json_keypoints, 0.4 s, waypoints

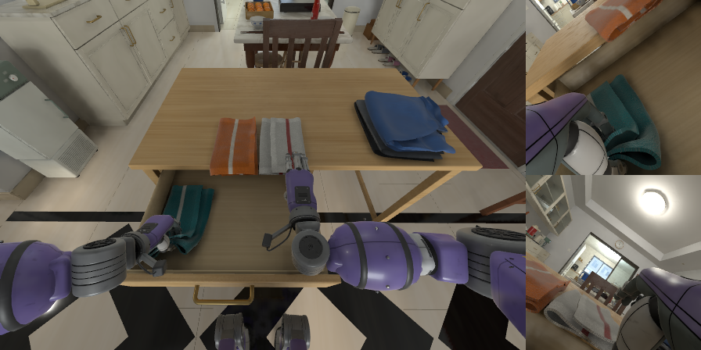R 478 -76 790, 74 -1 -67, 67 0 74, 96, tips 15 -12 123, 21 106 124, 4 106 126, -13 107 122. L 333 251 685, -4 0 -100, -100 1 4, 17, tips 15 -31 124, 21 -64 125, 3 -63 125, -13 -61 121. Base. Head 0 54. Camera 182 0 1214, 58 0 -81, 0 -100 0
{"right": {"points": [389.3, -74.9, 870.0, 439.4, -75.8, 746.5, 517.2, -76.1, 832.6], "thumb": [14.6, -12.3, 123.0], "index": [21.1, 105.9, 124.2], "middle": [3.8, 106.2, 125.5], "ring": [-12.8, 107.3, 121.9]}, "left": {"points": [337.7, 250.8, 804.5, 314.6, 250.8, 685.3, 351.6, 250.6, 683.8], "thumb": [14.7, -31.4, 124.2], "index": [20.6, -63.6, 125.0], "middle": [3.1, -63.3, 124.8], "ring": [-12.7, -61.5, 121.2]}, "base": [0.0, 0.0, 0.000], "head": [0.000, 0.951]}

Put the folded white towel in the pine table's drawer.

{"right": {"points": [389.0, -75.0, 869.8, 439.1, -75.9, 746.3, 516.9, -76.2, 832.4], "thumb": [15.0, -11.6, 123.0], "index": [21.2, 105.8, 124.4], "middle": [3.8, 106.3, 125.5]}, "left": {"points": [341.9, 251.7, 806.9, 300.2, 251.5, 691.6, 350.7, 251.6, 684.6], "thumb": [14.6, -22.6, 124.2], "index": [20.6, -71.0, 125.1], "middle": [4.0, -70.7, 124.9], "ring": [-12.6, -71.7, 121.2]}, "base": [-0.2, 0.0, 0.000]}
